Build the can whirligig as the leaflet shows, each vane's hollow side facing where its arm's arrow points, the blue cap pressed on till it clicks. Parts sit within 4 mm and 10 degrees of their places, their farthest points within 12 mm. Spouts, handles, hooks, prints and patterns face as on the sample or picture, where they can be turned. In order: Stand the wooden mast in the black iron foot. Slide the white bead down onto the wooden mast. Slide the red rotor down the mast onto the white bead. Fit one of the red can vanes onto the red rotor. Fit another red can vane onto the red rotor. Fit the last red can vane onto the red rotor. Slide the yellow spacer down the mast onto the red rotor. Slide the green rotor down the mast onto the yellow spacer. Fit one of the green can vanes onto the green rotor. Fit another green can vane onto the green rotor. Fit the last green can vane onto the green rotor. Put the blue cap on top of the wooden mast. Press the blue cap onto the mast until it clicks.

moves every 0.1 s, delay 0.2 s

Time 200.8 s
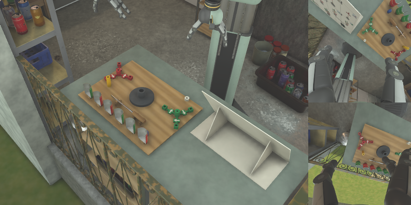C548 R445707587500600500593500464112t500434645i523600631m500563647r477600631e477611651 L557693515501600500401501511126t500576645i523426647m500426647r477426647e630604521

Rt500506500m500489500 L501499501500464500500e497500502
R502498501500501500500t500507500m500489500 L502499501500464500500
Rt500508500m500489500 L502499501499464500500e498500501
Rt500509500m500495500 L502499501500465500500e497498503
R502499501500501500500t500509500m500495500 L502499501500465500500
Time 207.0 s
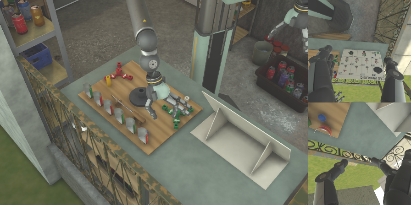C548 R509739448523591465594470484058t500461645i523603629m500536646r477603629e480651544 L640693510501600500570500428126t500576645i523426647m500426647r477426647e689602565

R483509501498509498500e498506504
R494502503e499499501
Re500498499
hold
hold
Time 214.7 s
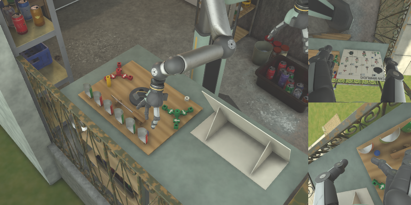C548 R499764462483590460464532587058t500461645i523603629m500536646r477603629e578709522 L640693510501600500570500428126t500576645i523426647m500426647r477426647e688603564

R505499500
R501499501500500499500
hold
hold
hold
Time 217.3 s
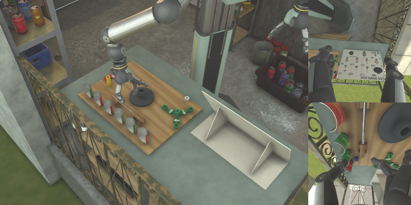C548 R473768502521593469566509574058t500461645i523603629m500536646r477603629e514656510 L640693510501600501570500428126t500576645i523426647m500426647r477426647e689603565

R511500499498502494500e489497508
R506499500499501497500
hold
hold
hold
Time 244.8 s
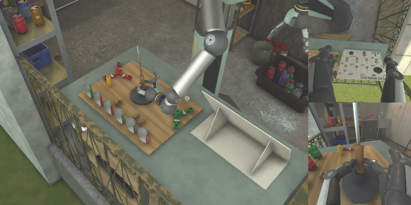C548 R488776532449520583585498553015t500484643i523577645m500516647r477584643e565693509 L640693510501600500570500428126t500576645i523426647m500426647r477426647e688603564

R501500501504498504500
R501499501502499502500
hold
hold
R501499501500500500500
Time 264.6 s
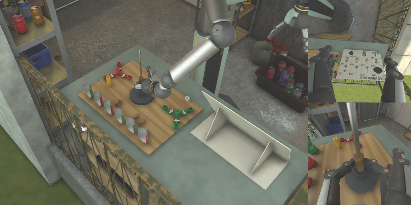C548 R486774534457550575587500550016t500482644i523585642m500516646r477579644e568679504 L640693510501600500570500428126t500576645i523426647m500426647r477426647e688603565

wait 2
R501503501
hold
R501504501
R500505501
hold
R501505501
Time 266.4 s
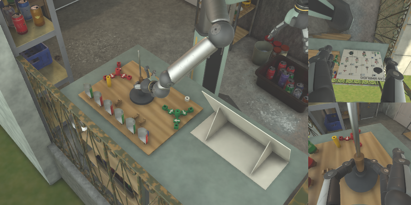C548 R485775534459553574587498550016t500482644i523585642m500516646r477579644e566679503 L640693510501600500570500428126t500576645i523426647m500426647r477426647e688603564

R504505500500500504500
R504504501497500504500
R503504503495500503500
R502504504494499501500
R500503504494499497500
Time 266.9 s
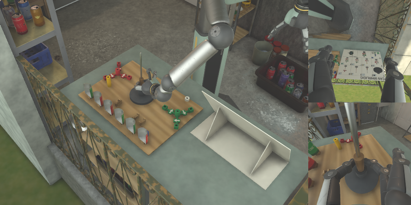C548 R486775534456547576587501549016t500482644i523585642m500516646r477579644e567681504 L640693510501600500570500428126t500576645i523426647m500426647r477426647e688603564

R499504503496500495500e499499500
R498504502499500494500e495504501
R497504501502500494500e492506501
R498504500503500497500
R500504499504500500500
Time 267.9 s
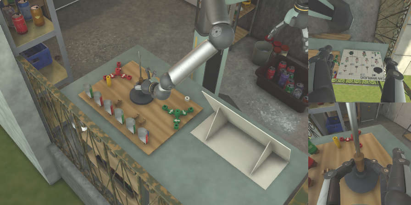C548 R485776534457550575587499550016t500482644i523585642m500516646r477579644e568682505 L640693510501600500570500428126t500576645i523426647m500426647r477426647e688603565

hold
R502502501t500511496m500482493
R502500501t500499500m500499500
R501499501m500501500
R501498501
R501494501t500500499
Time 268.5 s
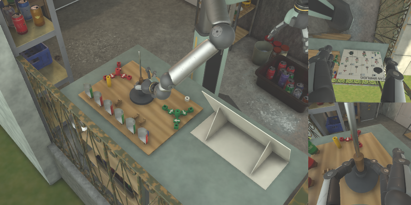C548 R486775534457550575587500550017t500482644i523585642m500516646r477579644e568682504 L640693510501600500570500428126t500576645i523426647m500426647r477426647e688603565

R501488501t500499500m500500499
R501483501t500497500m500502500
R501482501t500497500m500503500
R501484502t500498500m500502500
R500487501i500503498m500502500r500504498
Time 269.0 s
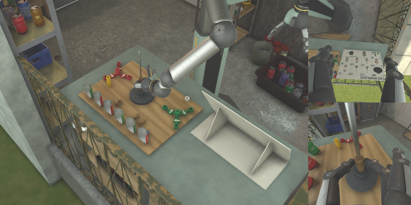C548 R486771534457551575587500550022t500479644i523585642m500519646r477579644e570679504 L640693510501600500570500428126t500576645i523426647m500426647r477426647e688603565

R500492501i500509494r500512493
Rt500499500i500510493m500501500r500514492
Rt500499501i500510493r500513492
Ri500509493r500510493
Rt500500501i500508493m500499501r500510492
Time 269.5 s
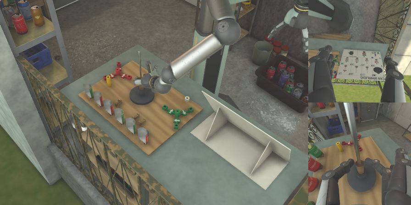C548 R486766534457551575587500550027t500477644i523592638m500521646r477589639e573676503 L640693510501600500570500428126t500576645i523426647m500426647r477426647e688603565

R500499502t500504500m500496500
R500499503t500505500
Rt500505500m500495500
Rt500505500m500495500
Rt500505500m500495500
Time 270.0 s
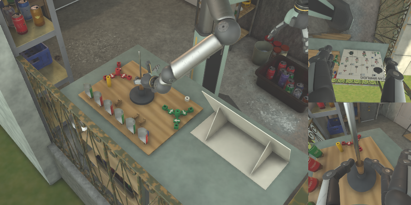C548 R486766534457551575587500550024t500478645i523600632m500520647r477601630e573676503 L640693510501600500570500428126t500576645i523426647m500426647r477426647e688603565

Rt500505500m500495500
Rt500505500m500495500
Rt500505500m500495500
R500502501t500503500m500495500
R501504501t500500499m500495500
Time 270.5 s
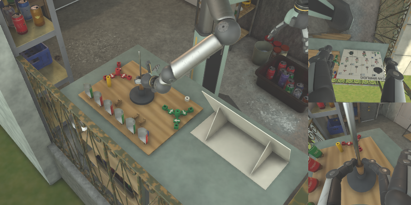C548 R486766534457551575587500550009t500486645i523599632m500512647r477602629e573676503 L640693510501600500570500428126t500576645i523426647m500426647r477426647e688603565

R501505502t500505498i500503497m500493497r500500501
R501507502t500514494i500500499m500481490r500497503
R501510501t500522489i500497502m500471482r500494505
R501512500t500523488i500495504m500469480r500494505
R501514500i500496503r500494505
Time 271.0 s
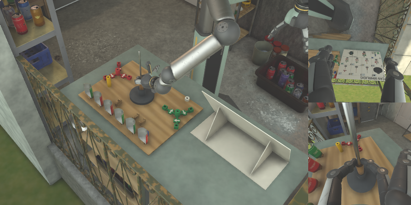C548 R486767534457550575587500550003t500487645i523598633m500508646r477602630e572677504 L640693510501600500570500428126t500576645i523426647m500426647r477426647e688603565

R500515500i500497502r500494505
Ri500498501r500493505
Rr500493504
Ri500501499r500494504
Rr500493504
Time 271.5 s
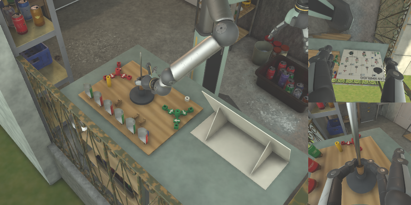C548 R486769535457549575587500549001t500489644i523589640m500508646r477594637e571678504 L640693510501600500570500428126t500576645i523426647m500426647r477426647e688603564

R501509500r500493504
R501511499r500496502
R501514499r500497501
R501515499r500497501
R500516499
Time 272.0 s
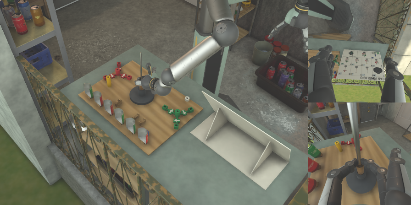C548 R486769534457549575587500549001t500489644i523584643m500508646r477583643e570678504 L640693510501600500570500428126t500576645i523426647m500426647r477426647e688603564

R500516499r500497501
R501515499
R501513499
hold
hold
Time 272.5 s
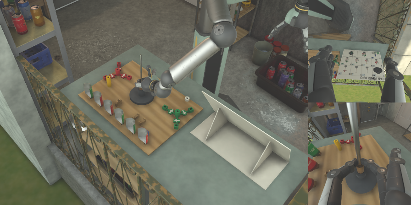C548 R486772534457549576587500549001t500489644i523584643m500508646r477578645e569680504 L640693510501600500570500428126t500576645i523426647m500426647r477426647e688603564

hold
R501512500
R501514500
R501515500
R501516500
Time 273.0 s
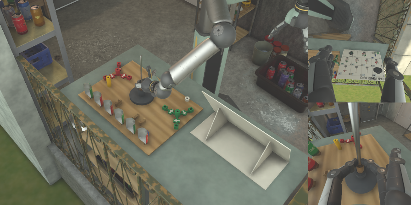C548 R486773534457549575587500549001t500489644i523584643m500508646r477578645e569681504 L640693510501600500570500428126t500576645i523426647m500426647r477426647e688603564

R501517500
R501516500
hold
hold
hold
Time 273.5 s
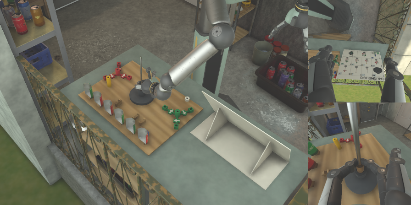C548 R486775534457549576587501549001t500489644i523584643m500508646r477578645e567682505 L641693510500600500570500428126t500576645i523426647m500426647r477426647e688603564

R501510499t500516493i500504498m500476487
R501506499t500505498i500501499m500491497
R501502500t500499500i500499500m500499500
R501500500m500501500
R501499500t500499500i500500501
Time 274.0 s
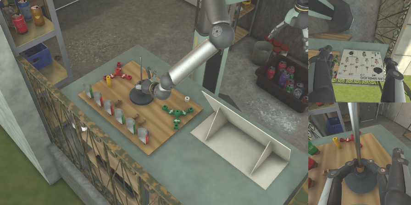C548 R486775534457550575587500550002t500489644i523585643m500509646r477578645e568682504 L640693510501600500570500428126t500576645i523426647m500426647r477426647e688603564

Rt500499500i500502499
Rt500496500i500504498m500503499r500505498
Rt500491500i500508495m500508499r500511494
Rt500488501i500512492m500511500r500516491
Ri500512491m500508501r500516490
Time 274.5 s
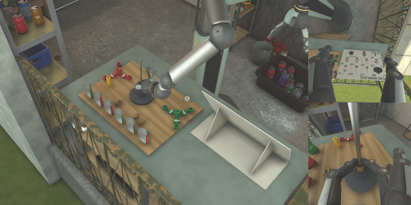C548 R486775534457551575587500550009t500486644i523587641m500512646r477580644e569681504 L640693510501600500570500428126t500576645i523426647m500426647r477426647e688603565

Rt500496501i500506495m500503501r500509494
Rt500492503i500499500m500508503r500501499
Rt500478506i500490507m500520504r500491506
R501499502t500462503i500482510m500539502r500483510
Rt500458498i500480510m500540499r500481510
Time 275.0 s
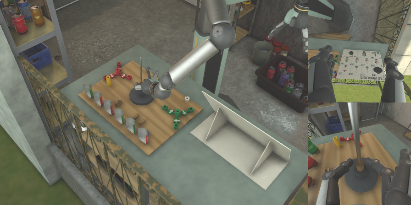C548 R486775533457551575587500550034t500473646i523595635m500525648r477595635e569681504 L640693510501600500570500428126t500576645i523426647m500426647r477426647e688603565

Rt500469496i500486507m500529497r500486507
Rt500482496m500518496
Rt500489496
Rt500492497
Rt500498498i500498500m500499499r500498500
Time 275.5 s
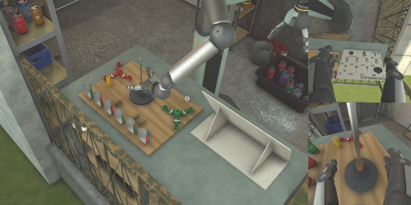C548 R486775534457551575587500550123t500430647i523575646m500571648r477575646e569681504 L640693510501600500570500428126t500576645i523426647m500426647r477426647e688603565

R502494499t500504500i500494500m500495500r500495500
R505488496t500508500i500491500m500492500r500492500
R511481492496499498500t500510500i500490500m500490500r500490500
R517477490492499496500t500510500i500490500m500490500r500490500
R527479491488499493500t500508500i500490500m500490500r500490500
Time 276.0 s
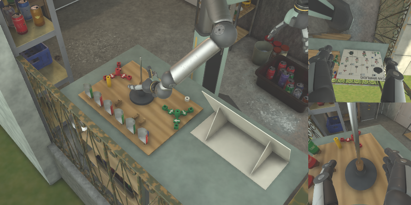C548 R487772532457552574587500550116t500432645i523566647m500566647r477567647e570679504 L640693510501600500570500428126t500576645i523426647m500426647r477426647e688603565

R536483492486498491500t500506500i500490500m500490500r500490500
R541489494485498491500t500506500i500489500m500489500r500489500
R542494497485498491500t500506500i500489500m500489500r500489500
R543500499485498490500t500507500i500489500m500489500r500489500
R542505501485499490500t500508500i500489500m500489500r500489500
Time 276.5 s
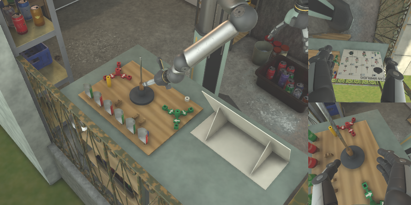C548 R505764526464574557585500553089t500443646i523550647m500549647r477551647e585661504 L640693510501600501570500428126t500576645i523426647m500426647r477426647e688603565

R541510503485499490500t500509500i500495500m500495500r500491500
R539514504485498490500t500510500i500495500m500495500r500495500
R537518505485498490500t500510500i500496500r500497500
R535522506485498489500t500510500e504501502
R533526506485498489500t500503499i500496499m500496499r500496499
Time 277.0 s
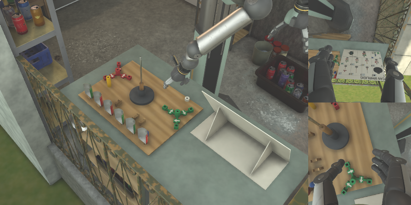C548 R527769526477592532583501556067t500454646i523539647m500538647r477538647e597650509 L640693510501600501570500428126t500576645i523426647m500426647r477426647e688603565

R529528505485498489500t500499499i500499500m500499500r500499500
R523531504486498490500t500501499e500530501
R515530503488499491500t500504499i500499500m500499500r500499500e500537502
R509524503492499494500t500511499i500495499m500495499r500495499e497530502
R503516501495499497500t500502500i500501500m500501500r500501500e499521503
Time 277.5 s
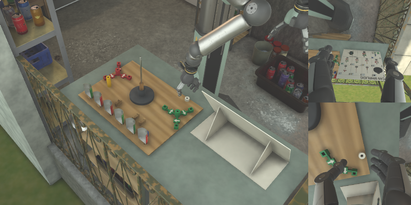C548 R543785528495600506580500559059t500459645i523536647m500536647r477536647e598658510 L640693510501600500570500428126t500576645i523426647m500426647r477426647e688603565

R501508501i500502500m500502500r500502500e503513504
hold
hold
hold
hold
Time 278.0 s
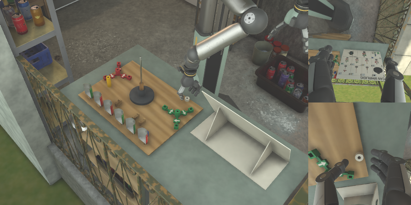C548 R545791528500600500580500560056t500463645i523536647m500536646r477536647e598669511 L640693510501600500570500428126t500576645i523426647m500426647r477426647e688603564

R500503501t500503500i500497500m500497500r500496500
R500507501t500507500i500493500m500493500r500493500
R500509501t500510500i500490500m500490500r500490500
R500510500t500512500i500489500m500489500r500489500
R500509501t500512500i500488500m500488500r500488500
R500507501i500493500m500493500r500493500e503509504
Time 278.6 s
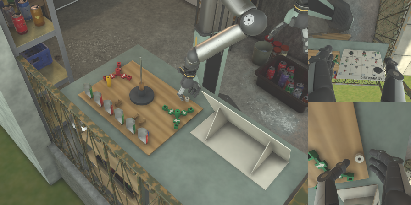C548 R545794528500600500580501560045t500467645i523530647m500530646r477530647e598671511 L640693510501600500570500428126t500576645i523426647m500426647r477426647e688602564

Rt500503499i500498499m500498499r500498499e504508505
Rt500501500i500499500m500499500r500499500
R501499502500501500500t500503500i500496500m500496500r500497500
Rt500502500i500499500m500500501r500499500
R500499501t500506498i500497499m500498499r500497499
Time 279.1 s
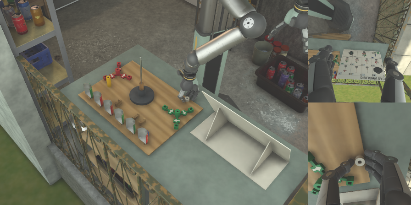C548 R545797527500600499580500560025t500478644i523521646m500520646r477520646e598674513 L640693510501600500570500428126t500576645i523426647m500426647r477426647e688603565

Rt500499500i500498500m500498500r500498500
Rt500502500i500499500r500499500
Rt500505499i500498500m500496499r500498500
Rt500510497i500496499m500494498r500496499
hold
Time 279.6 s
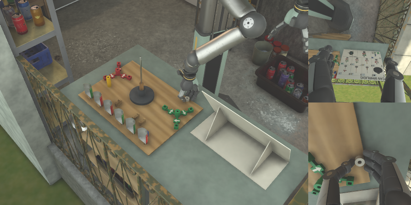C548 R545797527500600500580500560022t500480644i523517646m500519647r477517646e598674513 L640693510501600500570500428126t500576645i523426647m500426647r477426647e688603565

Ri500497499m500493498r500497499
Rt500505499m500492498
Rt500503499m500493498
R500493501i500500501r500501500
R499485501t500502500i500501501m500494499
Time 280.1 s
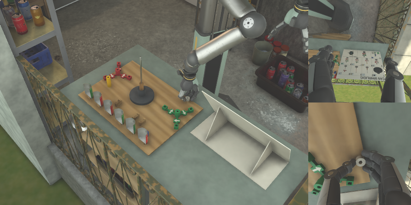C548 R545797527500600500580500560019t500483644i523513645m500520647r477514645e598674513 L640693510501600500570500428126t500576645i523426647m500426647r477426647e688603565

R494474501r500501501
R488464502
R478458501499499500500
R472457501500498499500t500502499i500501500
R471457502500495499500t500501499r500501500
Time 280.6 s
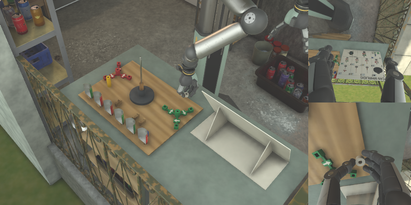C548 R543789527500600500580501560020t500482645i523514646m500519647r477514646e597667510 L640693510501600500570500428126t500576645i523426647m500426647r477426647e688603565

R473455502500492500500i500501500m500496499
R478452503500490500500t500501500i500501500
R483450504500489500500m500496499
R486449505500489500500t500503499m500495498e488459500
R487449505500489500500e491457503
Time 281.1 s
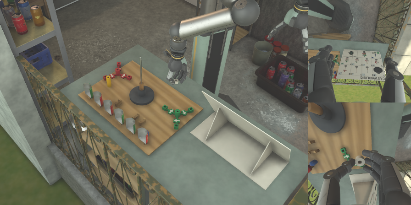C548 R527762528500600499573500568020t500481645i523515646m500519647r477515646e584652504 L639693509501600501570500428126t500576645i523426647m500426647r477426647e688603564

R483451506500489500500t500503499m500496499
R475454507500489500500
R466462507500489500500t500503499i500499500r500499500
R458469508500489500500m500495499
R453479507500489500500
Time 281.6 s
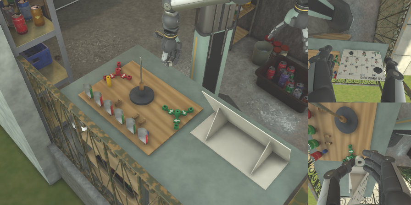C548 R518736531500600499558501582020t500481645i523515646m500519647r477515646e576630505 L640693510501600500570500428126t500576645i523426647m500426647r477426647e688603564

R451487507500490501500
R454493506500492501500
R459497505500495501500i500501500m500496498r500501500
R475503504t500502499
R489506502t500502500m500496499
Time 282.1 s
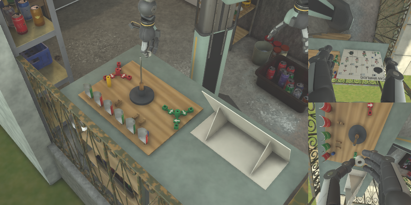C548 R492726534500600499541501591020t500481645i523514646m500519647r477515646e552625504 L639693510501600500570500428126t500576645i523426647m500426647r477426647e688603564

R497504501
Rt500504499i500499500m500495499r500499500
hold
R501499502t500503499m500496499
hold
